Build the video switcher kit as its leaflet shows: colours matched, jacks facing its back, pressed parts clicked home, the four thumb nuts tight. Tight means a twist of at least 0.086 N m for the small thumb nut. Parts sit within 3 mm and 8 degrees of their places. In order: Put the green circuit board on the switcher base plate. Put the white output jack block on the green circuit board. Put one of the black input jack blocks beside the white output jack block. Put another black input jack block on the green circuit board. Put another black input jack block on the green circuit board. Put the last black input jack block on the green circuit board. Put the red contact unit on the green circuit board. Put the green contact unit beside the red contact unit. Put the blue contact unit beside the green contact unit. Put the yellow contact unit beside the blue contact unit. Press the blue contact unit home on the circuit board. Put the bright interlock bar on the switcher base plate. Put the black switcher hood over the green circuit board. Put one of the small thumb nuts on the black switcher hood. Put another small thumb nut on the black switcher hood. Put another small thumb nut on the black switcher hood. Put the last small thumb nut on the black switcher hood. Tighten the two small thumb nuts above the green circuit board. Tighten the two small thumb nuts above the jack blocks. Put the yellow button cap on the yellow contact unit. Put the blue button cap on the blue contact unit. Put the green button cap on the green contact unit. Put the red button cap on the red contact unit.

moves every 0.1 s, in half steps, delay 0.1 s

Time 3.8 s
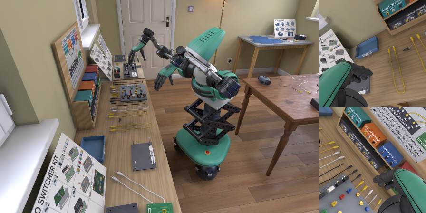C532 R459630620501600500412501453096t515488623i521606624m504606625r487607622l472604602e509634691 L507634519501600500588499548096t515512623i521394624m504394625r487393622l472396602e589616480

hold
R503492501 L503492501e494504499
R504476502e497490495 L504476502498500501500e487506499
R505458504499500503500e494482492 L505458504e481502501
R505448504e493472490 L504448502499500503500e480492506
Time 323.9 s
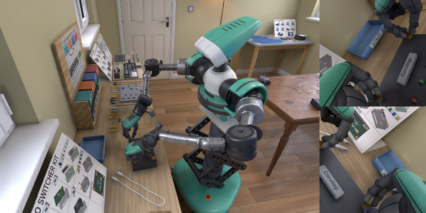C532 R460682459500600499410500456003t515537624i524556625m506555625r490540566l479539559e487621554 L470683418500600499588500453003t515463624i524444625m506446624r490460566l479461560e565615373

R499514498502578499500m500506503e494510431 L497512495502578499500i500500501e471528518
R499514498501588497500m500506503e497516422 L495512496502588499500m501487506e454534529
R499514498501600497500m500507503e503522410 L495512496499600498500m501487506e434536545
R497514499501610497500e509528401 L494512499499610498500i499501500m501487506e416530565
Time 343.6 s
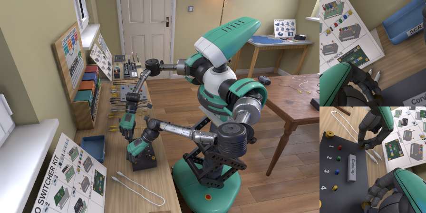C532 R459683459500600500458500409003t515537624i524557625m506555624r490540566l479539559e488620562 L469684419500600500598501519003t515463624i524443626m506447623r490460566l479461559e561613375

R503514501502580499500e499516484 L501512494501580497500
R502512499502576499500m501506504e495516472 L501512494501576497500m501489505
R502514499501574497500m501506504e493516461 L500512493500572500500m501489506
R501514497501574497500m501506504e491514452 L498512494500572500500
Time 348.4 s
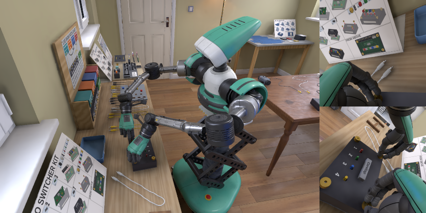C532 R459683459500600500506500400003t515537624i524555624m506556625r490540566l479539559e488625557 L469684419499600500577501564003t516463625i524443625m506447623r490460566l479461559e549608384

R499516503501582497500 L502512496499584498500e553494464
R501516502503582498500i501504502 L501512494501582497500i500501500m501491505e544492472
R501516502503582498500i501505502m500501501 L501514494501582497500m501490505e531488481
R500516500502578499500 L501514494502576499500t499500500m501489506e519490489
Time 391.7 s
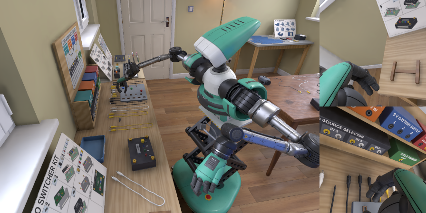C532 R430677589500600499406500534021t515528625i523565625m507565625r490540566l479539560e532614610 L534651358500600500572500569025t515473625i524433626m506433626r490459566l479461560e634626376

R481500613503514501500e506504501
R482498615501514502500e500500500
R484500613500514500500e492500496
R484500613500514500500
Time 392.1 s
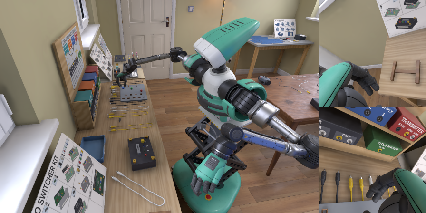C532 R426677614500600499410501543021t515528625i523565625m507565625r490540566l479539560e532614610 L534651358500600500572500569025t515473625i524433626m506433626r490459566l479461560e634627376

R482502612503514501500
R486516595503512501500
R489538568501508502500
R493554539
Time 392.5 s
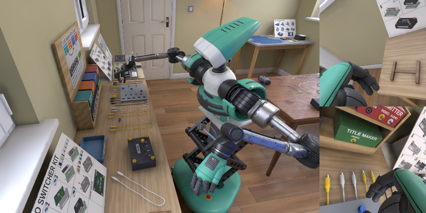C532 R423681633500600500414501550021t515528625i523565625m507565625r490540566l479539560e527616608 L534651358500600500572500569025t515473625i524433626m506433626r490459566l479461560e634627376

R496554515501502502500
R498540501
R502518499
hold
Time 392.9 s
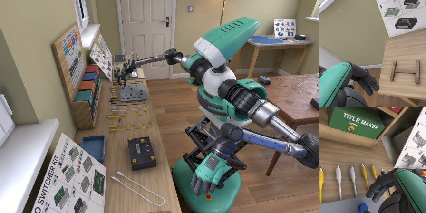C532 R423689635500600500414500551021t515528625i523565625m507565625r490540566l479539560e524617606 L534651358500600500572500569025t515473625i524433626m506433626r490459566l479461560e634627376

hold
hold
R500514500
R502526499499502498500
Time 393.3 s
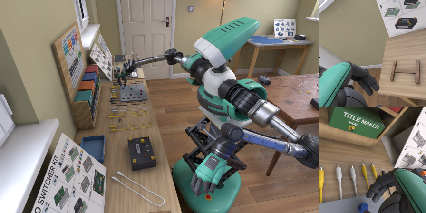C532 R423690635500600500414500551021t515528625i523565625m507565625r490540566l479539560e524617606 L534651358500600500572500569025t515473625i524433626m506433626r490459566l479461560e634627376

R502530499
R500522500500500500500
R500512500
hold
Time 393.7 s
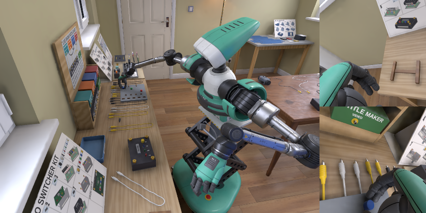C532 R423695635500600500414500552021t515528624i523565625m507565625r490540566l479539560e522618606 L534651358500600500572500569025t515473625i524433626m506433626r490459566l479461560e634627376

hold
Rt500505500i500495500m500496500
hold
Rt500506500i500495500m500496500
Rt500506500i500495500m500496500
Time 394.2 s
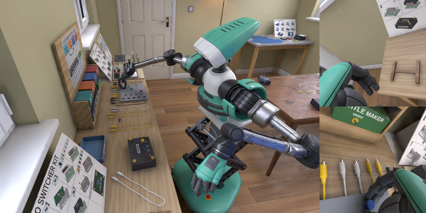C532 R423695635500600500414500552015t515531625i523561625m507562625r490540566l479539560e522618605 L534651358500600500572500569025t515473625i524433626m506433626r490459566l479461560e634627376

Rt500504500i500495500m500496500
Rt500503499i500499500m499500500
Rt501511496i499497498m499497498r500500499l500500499
Rt502518494i499494497m499494497r500500497l500500497
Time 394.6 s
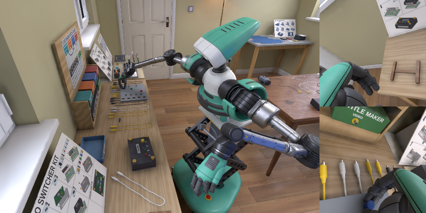C532 R423695635500600500414500552011t515533625i524559626m506560625r490540566l479539559e522618605 L534651358500600500572500569025t515473625i524433626m506433626r490459566l479461560e634627376

Rt502521492i498490496m500491496
Rr500500497
R500494500m500491496r500500497l501501498
R500482500l501501498
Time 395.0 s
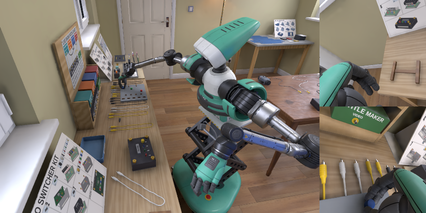C532 R423695635500600500414500552009t515536624i524559625m506560625r490540562l479540556e522618606 L534651358500600500572500569025t515473625i524433626m506433626r490459566l479461560e634627376

R500468500r500500497l501501498
R501462502r500500497l500500498
R501468502
R500484500r500501497l500500498
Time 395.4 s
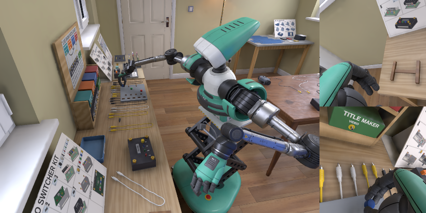C532 R423688635500600500414500552009t515536624i524559625m506560625r490540559l479540554e524617607 L534651358500600500572500569025t515473625i524433626m506433626r490459566l479461560e634627376

hold
hold
Rt501518494r499501499l500501499
R500494500
R502472499
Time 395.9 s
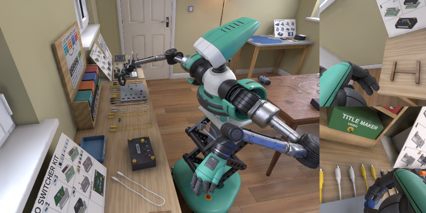C532 R423688635500600500414500552009t515536624i524559625m506560625r490542557l478541552e524617607 L534651358500600500572500569025t515473625i524433626m506433626r490459566l479461560e634627376

R502448492r500501499
R505440465500496500500
R511448432500492500500
R516468407500488500500
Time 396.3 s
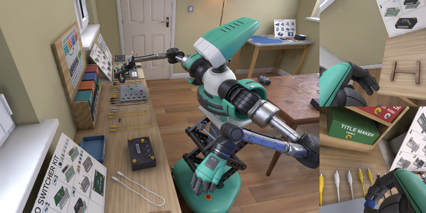C532 R424678630500600500413500550009t515535624i523558625m506560625r490542556l478542551e529614609 L534651358500600500572500569025t515473625i524433626m506433626r490459566l479461560e634627376

R517488391500488500500
R518500385499488498500
R517500384499486498500
R520500384499486498500
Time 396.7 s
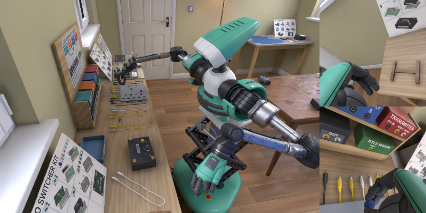C532 R427675608500600500409500542009t515535624i523558625m506560625r490542556l478542551e533613611 L534651358500600500572500569025t515473625i524433626m506433626r490459566l479461560e634627376

R520502384499486498500
R518500385499486498500
R518500385499486498500
R521502386500486500500
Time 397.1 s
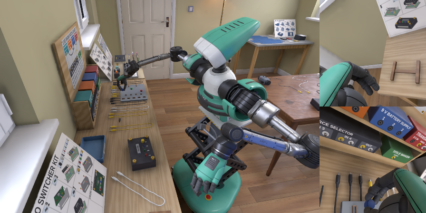C532 R431675584500600501406500533009t515535624i523558625m506560625r490542556l478542551e531613610 L534651358500600500572500569025t515473625i524433626m506433626r490459566l479461560e634627376

R524502386500486500500
R525500388497488499500
R526498387497488499500
R528500386500486500500
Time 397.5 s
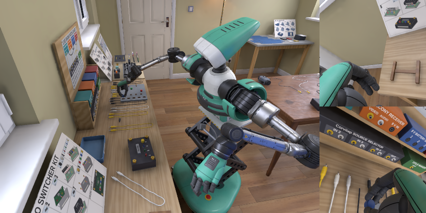C532 R435675563500600500403500525009t515535624i523558625m506560625r490542556l478542551e527615608 L534651358500600500572500569025t515473625i524433626m506433626r490459566l479461560e634627376

R529500387500486500500e455508477
R530500389499486498500
R531498391500486500500
R538502389499486498500
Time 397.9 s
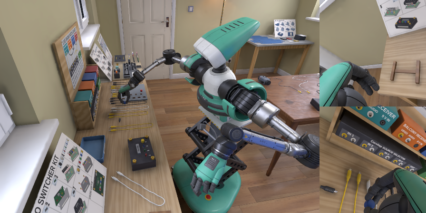C532 R441675539500600500401500516009t515535624i523558625m506560625r490543556l478542551e518617603 L534651358500600500572500569025t515473625i524433626m506433626r490459566l479461560e634627376

R539500391499486498500
R540500392499486498500
R540500392500486500500e445508441
R541498391500488500500e444504437
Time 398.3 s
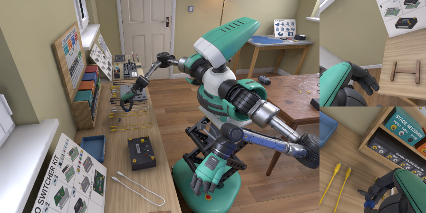C532 R450676513501600500400501504009t515535624i523558625m506560625r490543556l478542551e504620590 L534651358500600500572500569025t515473625i524433626m506433626r490459566l479461560e634626376

R543498393500488500500
R545502393500486500500
R546500395500486500500
R546500395499486498500
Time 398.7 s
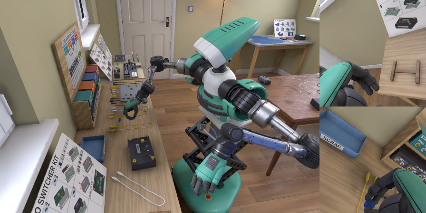C532 R458676493500600501400500496009t515535624i523558625m506560625r490543556l478542551e495622579 L534651358500600500572500569025t515473625i524433626m506433626r490459566l479461560e634627376

R546498395497486499500e466506412
R546500395498488501500e471504406
R546498395498488501500e478506401
R546500398500486500500e485508404
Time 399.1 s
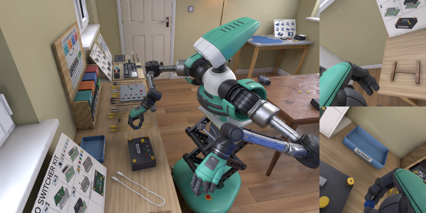C532 R469676467500600500401500485009t515535624i523558625m506560625r490542556l478542551e487624554 L534651358500600500572500569025t515473625i524433626m506433626r490459566l479461560e634626376

R542502406500488500500e492506411
R529516433500492500500
R518526463498496501500
R508522487497498499500
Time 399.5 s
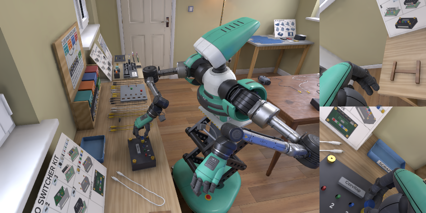C532 R476677451500600501402501478009t515535624i523558625m506560625r490542556l478542551e486626541 L534651357500600500572500569025t515473625i524433626m506433626r490459566l479461560e634626376

hold
Ri498490496m500490495r500501500l500500499
hold
R502500499
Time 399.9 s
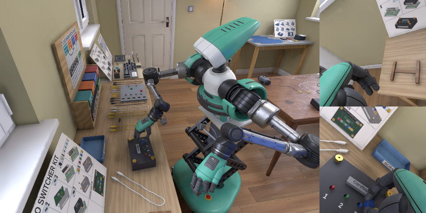C532 R477680449501600500403500478009t515535624i523558625m507560625r490543556l478542551e486627540 L534651358500600500572500569025t515473625i524433626m506433626r490459566l479461560e634626376

R504508492501500502500
R507514485
R504514488
R499508496
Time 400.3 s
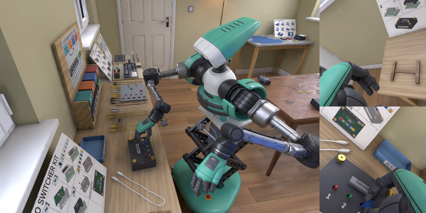C532 R478682447500600500403500478009t514535625i523558625m507560624r490543556l478542551e487628537 L534651358500600500572500569025t515473625i524433626m506433626r490459566l479461560e634626376

R497506502
R495506503
R498506501
R500506500
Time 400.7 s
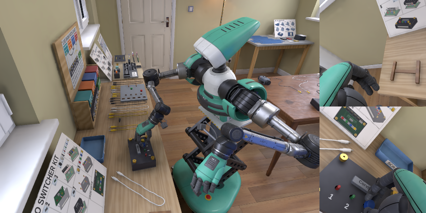C532 R478683447500600500403500477009t514535625i523558625m507560624r490543556l478542551e487629537 L534651358500600500572500569025t515473625i524433626m506433626r490459566l479461560e634626376

hold
hold
R501500502
hold
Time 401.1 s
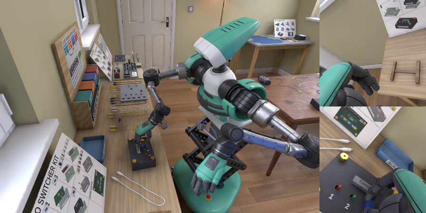C532 R478684447500600500403500478009t514535625i523558625m507560624r490543556l478542551e487629537 L534651358500600500572500569025t515473625i524433626m506433626r490459566l479461560e634626376

hold
hold
R500508500t503520493
R500514500
R501516502
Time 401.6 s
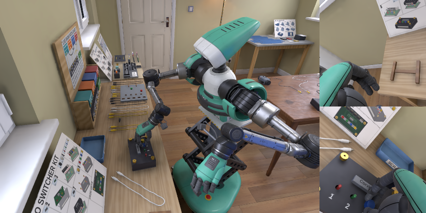C532 R478684447500600500403499478009t515535625i523558625m507560624r490543556l478542551e487630537 L534651358500600500572500569025t515473625i524433626m506433626r490459566l479461560e634626376

R501520502
hold
hold
R501508502
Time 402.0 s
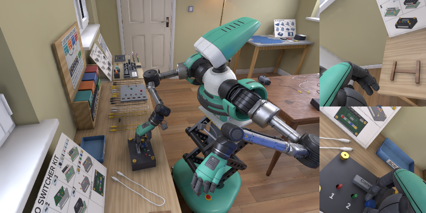C532 R478685447499600500403499478009t515535625i523558625m507560624r490543556l478542551e487630537 L534651358500600500572500569025t515473625i524433626m506433626r490459566l479461560e634626376

R501504502t503521492
R501502502
R501500502
hold
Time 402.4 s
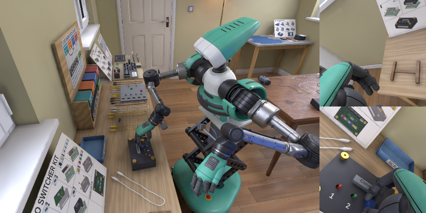C532 R478685447500600500403500478009t515535624i523558625m507560624r490543556l478542551e487630537 L534651358500600500572500569025t515473625i524433626m506433626r490459566l479461560e634626376

hold
R503502501t502515494i499492497m499492497
R504502502t500505498i500497499m500497499
Rt500499500i500501500m500501500
R501498502t500499500
R501478504t500498500i499502500m500502500e497484502
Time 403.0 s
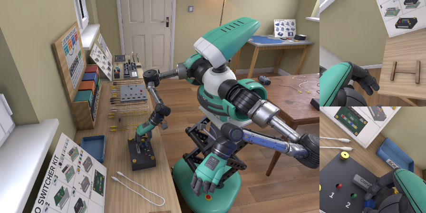C532 R478685447500600500403500478011t515534624i524559625m507561624r490543556l478542551e487630538 L534651358500600500572500569025t515473625i524433626m506433626r490459566l479461560e634626376

R496456512t500498500i499502500m500502500e494474512
R486458544t500496500i499503500m500503500e495476545
R474474579t500496500i500503500m500502500r500499502l500499501e501484582
R465488600r500498506l501498505e508488604
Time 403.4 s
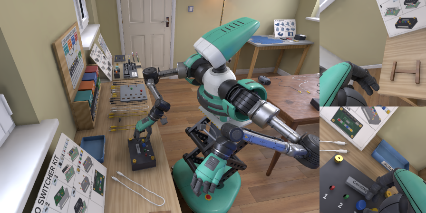C532 R476678454500600500403500478018t515531624i523563625m507564624r490543556l478542551e486626547 L534651357500600500572500569025t515473625i524433626m506433626r490459566l479461560e634626376

R464496605m500500501r500499504l501499504e516490608
R465500604502502499500i500501500r500498506l501499506e525490607
R465500604r500499505e534488603
R465500604m499500500l500499504e543486601
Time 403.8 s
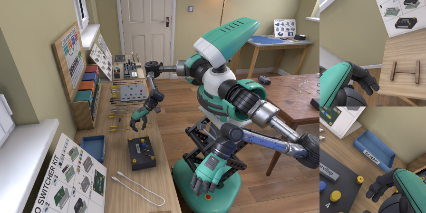C532 R468677476500600500402500478021t515529624i523564625m507565625r490541562l479540556e491623570 L534651358500600500572500569025t515473625i524433626m506433626r490459566l479461560e634626376

R465502604l500500502e550488597
R465498604500502500500r500500501e556484592
R465498604
R465498604
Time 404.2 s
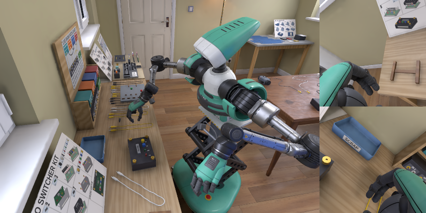C532 R462677495500600500402500479021t515529624i523565625m506565625r490541565l479539559e500621585 L534651358500600500572500569025t515473625i524433626m506433626r490459566l479461560e634626376

R468500605
R469500606501502502500
R473500609
R475500608500502500500
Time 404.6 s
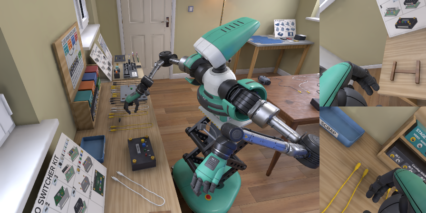C532 R454677520500600500402500480021t515529624i523565625m506565625r490540566l479539559e518617603 L534651358500600500572500569025t515473625i524433626m506433626r490459566l479461560e634627376

R475500608
R477500608500502500500
R480498609
R480498609
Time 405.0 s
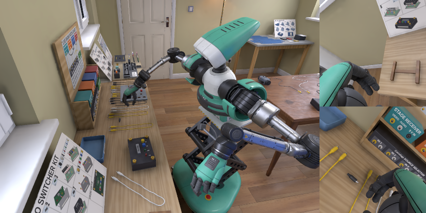C532 R450677543500600500402500481021t515529624i523565625m506565625r490540566l479539559e533613610 L534651358500600500572500569025t515473625i524433626m506433626r490459566l479461560e634627376

R482500607e554494519
R483500609500502500500
R486500610
R489500610
